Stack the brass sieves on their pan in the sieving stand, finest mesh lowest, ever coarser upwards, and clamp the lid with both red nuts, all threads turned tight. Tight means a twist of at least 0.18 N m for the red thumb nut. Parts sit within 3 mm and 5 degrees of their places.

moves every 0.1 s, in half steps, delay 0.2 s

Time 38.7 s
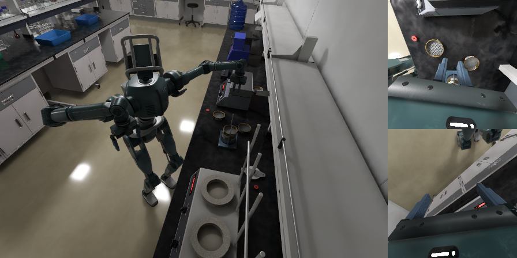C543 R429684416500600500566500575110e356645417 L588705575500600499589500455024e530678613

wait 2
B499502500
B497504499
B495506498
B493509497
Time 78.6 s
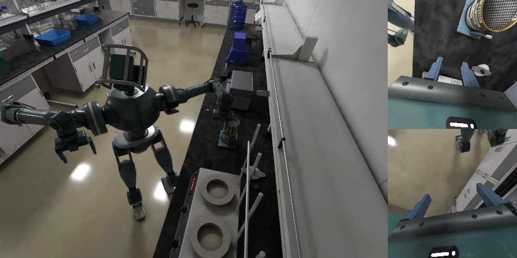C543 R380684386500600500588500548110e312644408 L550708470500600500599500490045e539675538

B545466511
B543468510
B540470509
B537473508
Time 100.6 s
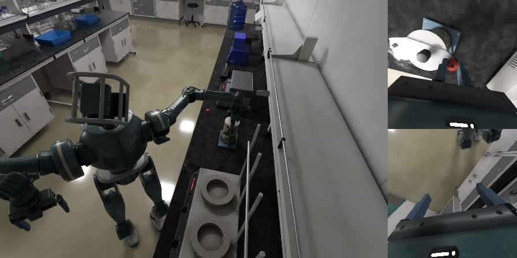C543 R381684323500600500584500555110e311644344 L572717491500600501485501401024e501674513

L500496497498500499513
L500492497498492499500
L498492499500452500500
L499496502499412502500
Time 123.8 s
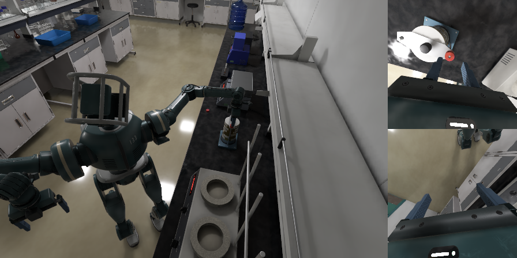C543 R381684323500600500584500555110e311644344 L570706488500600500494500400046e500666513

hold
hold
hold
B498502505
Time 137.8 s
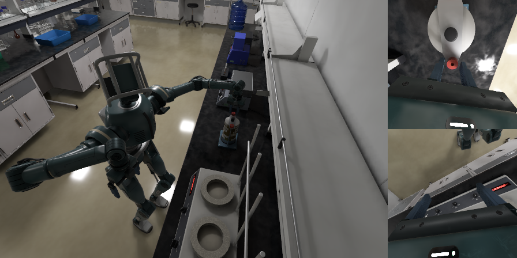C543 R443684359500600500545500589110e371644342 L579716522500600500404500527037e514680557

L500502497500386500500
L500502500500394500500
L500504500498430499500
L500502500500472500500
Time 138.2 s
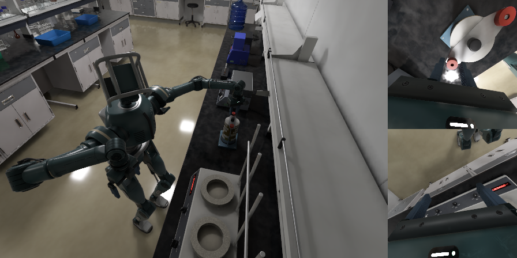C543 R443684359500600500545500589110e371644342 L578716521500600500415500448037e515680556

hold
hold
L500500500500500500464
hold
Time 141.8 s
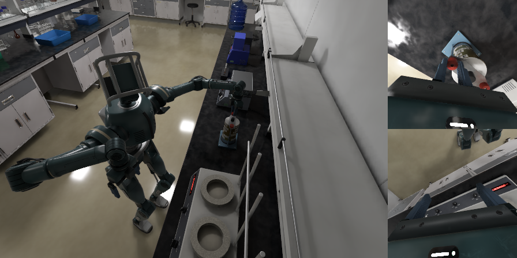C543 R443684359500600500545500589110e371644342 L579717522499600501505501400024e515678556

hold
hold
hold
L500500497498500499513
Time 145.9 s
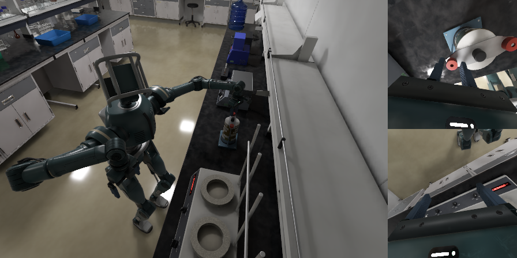C543 R443684359500600500545500589110e371644343 L578717521500600500427500431032e515680557

hold
hold
L498500499500508500500
L498500499500546500500
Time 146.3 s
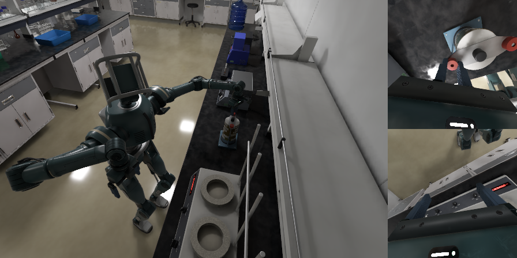C543 R443684359500600500545500589110e371644343 L578717522500600500427500431023e515680556

L498500499500588500500
L500500500500610500500
L499500502500614500500
L499500502500614500500
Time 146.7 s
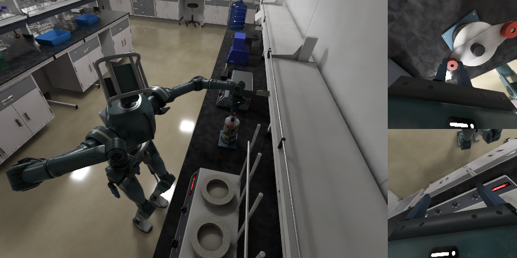C543 R443684359500600500545500589110e371644343 L578717521500600500406500467023e514680557

L502500501501616498500e502494501
L502500501501616498500
L502500501501614498500
L502500501501614498500
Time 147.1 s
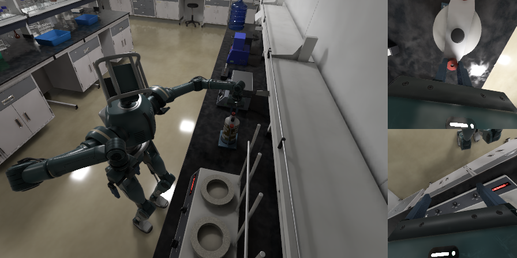C543 R443684359500600500545500589110e371644343 L578717522500600499412500548023e514679557

L503500502501616498500
L504500501501614498500
L504500501502614497500e500494503
L504500501502614497500
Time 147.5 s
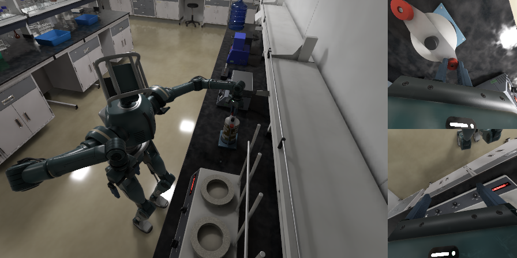C543 R442684359500600500545500589110e371644342 L578717522499600499476501597023e515680556

L506500499502616497500
L506500499501614496500
L504500498501616496500
L505500496501616496500
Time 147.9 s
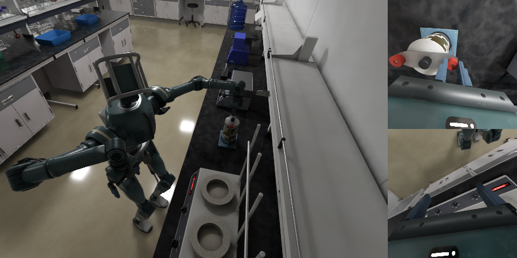C543 R442684359500600500545500589110e371644343 L578717522499600500556501583023e515679556

L505500496500614497500e499494504
L503500495500616497500
L503500495500614497500
L503500495500614497500
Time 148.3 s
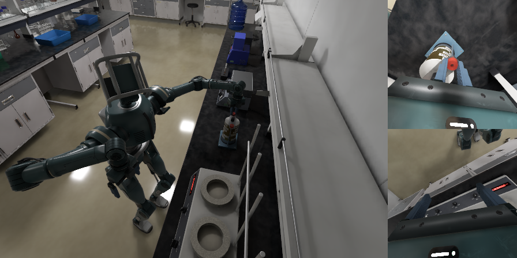C543 R443684359500600500545500589110e371644343 L578717522498600500599502515023e515679556

L502500494500616497500
L501500496500616497500
L501500496498616499500
L501500496498616499500
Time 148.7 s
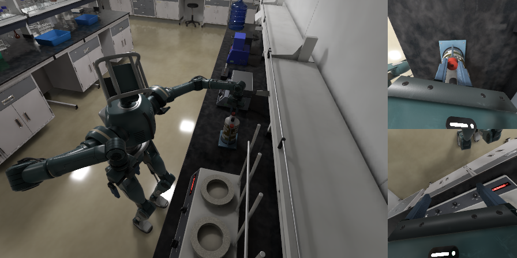C543 R443684359500600500545500589110e371644343 L578717522499600501578501437023e515679556

L499500494498614499500e497494505
L498500496498614499500
L498500496498608499500
L498500496498570499500
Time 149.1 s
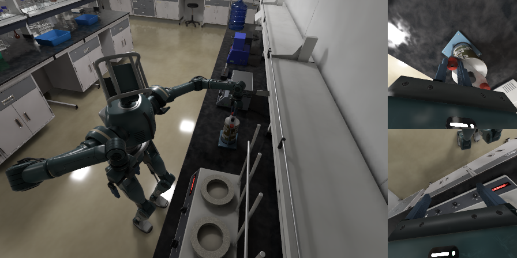C543 R443684359500600500545500589110e371644342 L579717522500600501505501400023e514678557

hold
hold
hold
L500498497498500499514
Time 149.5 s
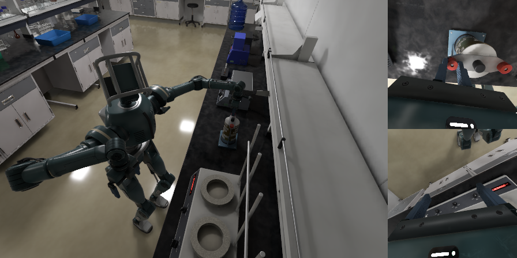C543 R443684359500600500545500589110e371644342 L579717522500600501465501406023e514679557

L500494497498492499500
L498494499498454499500
L500498500499412502500
L500502500499390502500
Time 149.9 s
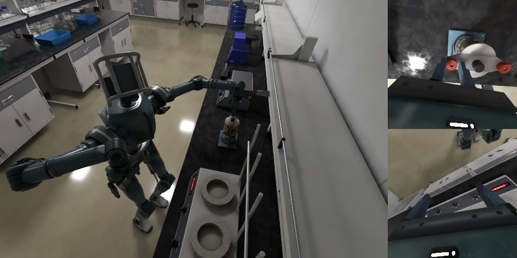C543 R443684359500600500545500589110e371644342 L578716521500600500470500405037e514679557

L501500498500384500500e500498503
L500500500500384500500
L502498501498386499500
L502500501498384499500
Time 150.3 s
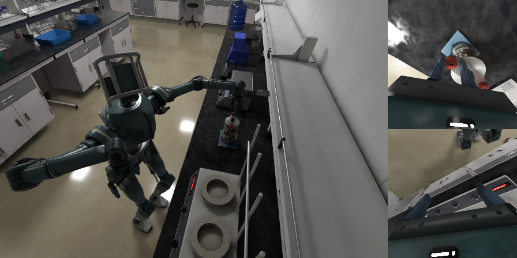C543 R443684359500600500545500589110e371644342 L578716521500600500546500411037e515679556

L502500501500384500500
L500502500499386502500e502498501
L500500500499386502500
L500500500500384500500
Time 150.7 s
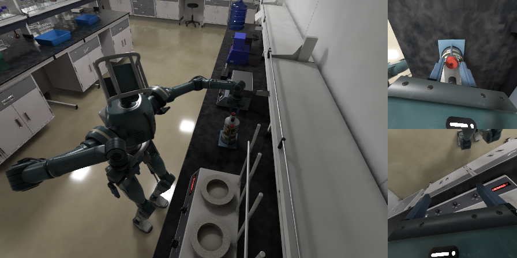C543 R443684359500600500545500589110e371644342 L579716521500600500597500474037e515679556

L500500500500386500500
L500500500498386499500
L500500500498384499500e498496506
L499500502499386502500
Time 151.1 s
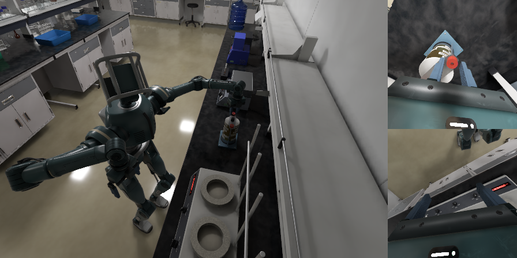C543 R443684359500600500545500589110e371644343 L579716521500600500584500555037e515679556

L499500502499386502500
L500500500500386500500
L500500500498384499500
L500500500498384499500
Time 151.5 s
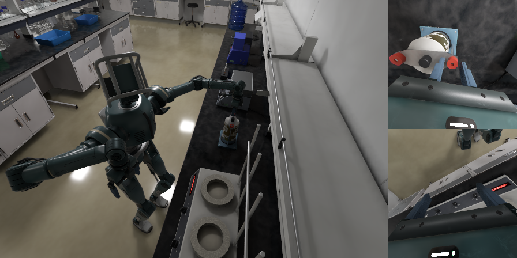C543 R443684359500600500545500589110e371644343 L579716522500600500516500599037e515679556

L499500502499386502500
L500500500499386502500e499498502
L500500500500386500500
L498500499500386500500
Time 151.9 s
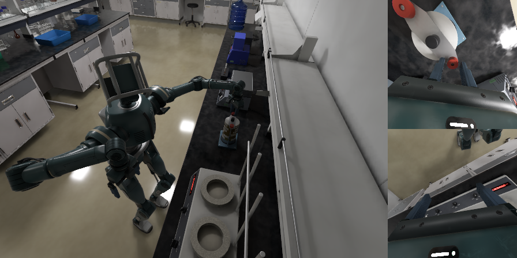C543 R443684359500600500545500589110e371644343 L578716522500600500438500578037e515680556

L498500499498386499500
L500500500498386499500
L500500500500384500500e499496502
L498502499499386502500
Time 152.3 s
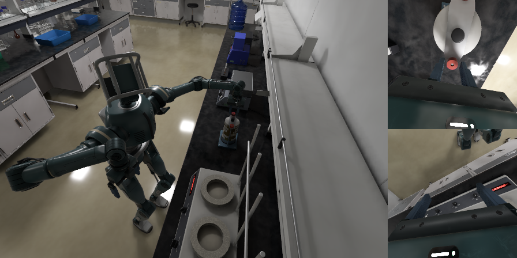C543 R443684359500600500545500589110e371644343 L578716522500600500400500507037e514680557

L501502498500392500500
L500504500500430500500
hold
hold
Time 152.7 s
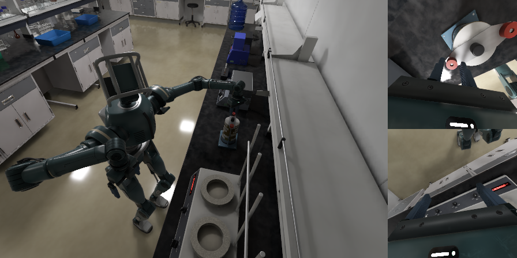C543 R443684359500600500545500589110e371644342 L578717521500600501424500435037e515680556

hold
L500500500500500500463
hold
hold
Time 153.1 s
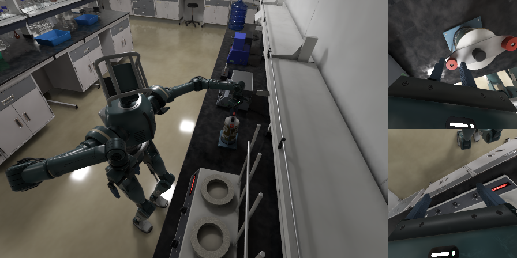C543 R443684359500600500545500589110e371644342 L578717521500600500427500431032e515680556

hold
hold
hold
L498500499500526500500
L498500499500570500500
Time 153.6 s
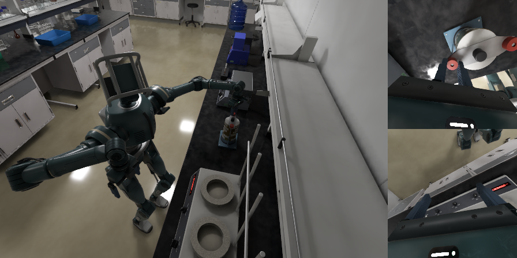C543 R443684359500600500545500589110e371644342 L578717522500600500428500431024e514680556

L498500499500602500500
L500500500500612500500
L500500500500616500500e500494503
L500500500500616500500
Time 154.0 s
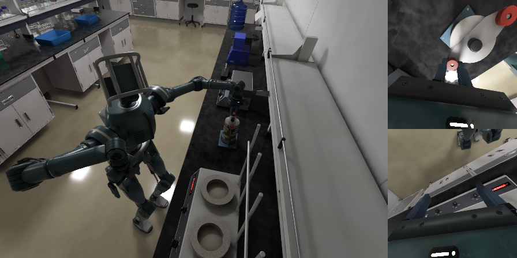C543 R443684359500600500545500589110e371644342 L578717522500600500401500487024e514680557

L500500500501616498500
L502500501501616498500
L502500501501614498500
L502500501501614498500
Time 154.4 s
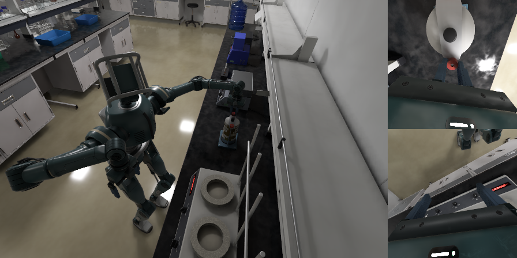C543 R443684359500600500545500589110e371644343 L578717522500600499424500565024e514680557

L503500500501614498500e502494501
L503500500501614498500
L503500500502614497500
L503500500502614497500
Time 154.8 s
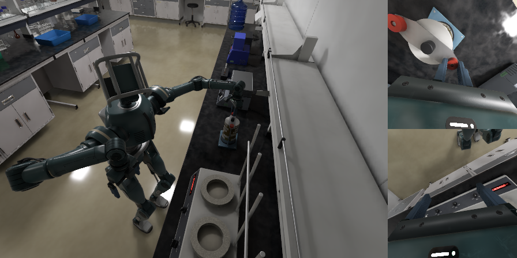C543 R443684359500600500545500589110e371644343 L578717522499600499497501600024e514679557

L503500500502616497500
L504500498501616496500
L504500498501616496500
L504500498500614497500e498494503
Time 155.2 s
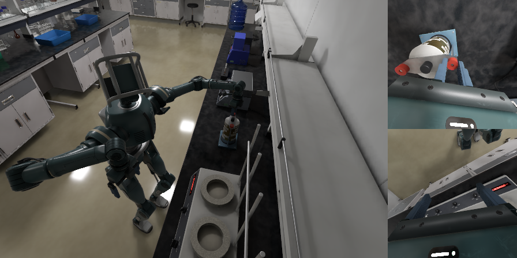C543 R443684359500600500545500589110e371644343 L578717522499600500572501570024e515680556

L502500497500614497500
L502500497500616497500
L502500497500616497500
L502500497500616497500
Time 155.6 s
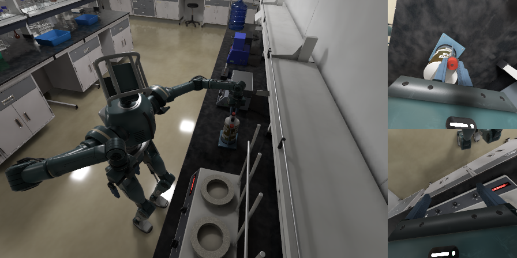C543 R443684359500600500545500589110e371644342 L578717522498600500600502494024e515679556

L501500496500616497500
L501500496500616497500
L501500496498614499500e497494505
L501500496498614499500
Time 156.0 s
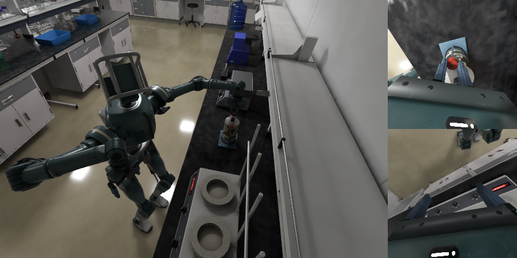C543 R443684359500600500545500589110e371644342 L578717522499600501562501422024e515679556

L500500497498614499500
L500500497498616499500
L500500497498592499500
L500500497498546499500
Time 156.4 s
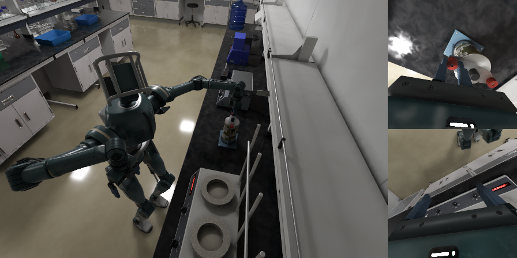C543 R443684359500600500545500589110e371644342 L578717522500600501484501401024e514679557

hold
hold
L500498497498498499513
L500498497498492499500
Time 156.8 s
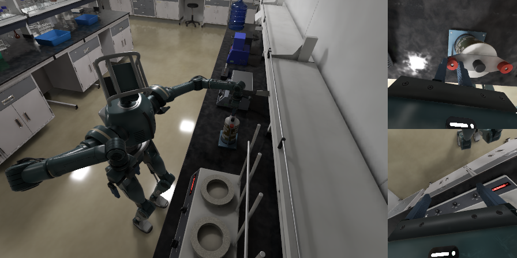C543 R443684359500600500545500589110e371644342 L578717522500600501464501407024e514679557

L500498497498454499500
L500498500497410500500
L500500500499388502500e502496501
L500502500499386502500
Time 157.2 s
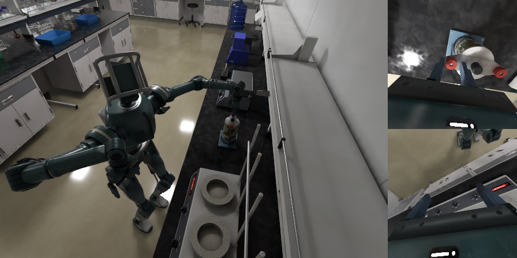C543 R443684359500600500545500589110e371644342 L578717521500600500496500400037e514679557

L502500501500386500500
L502500501500386500500
L500500500500386500500
L500500500500386500500
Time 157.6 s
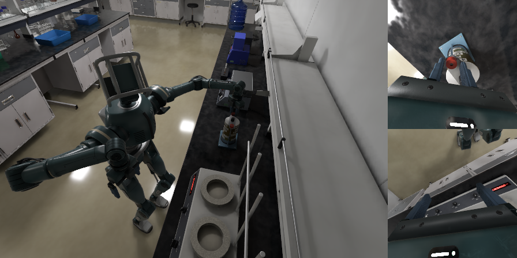C543 R443684359500600500545500589110e371644342 L579717521500600500571500430037e515679556

L500500500500384500500e500498503
L502500501497386500500
L502498501497384500500
L499500502500384500500
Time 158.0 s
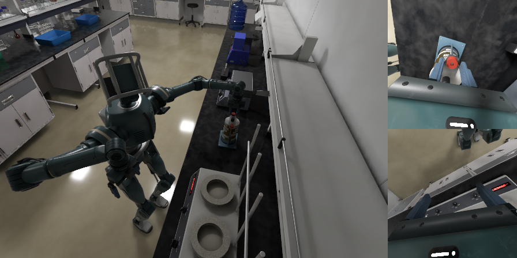C543 R443684359500600500545500589110e371644343 L579717521500600500600500505037e515679556

L500502500500386500500
L500500500500388500500e500496503
L500498500497386500500
L499498502497386500500
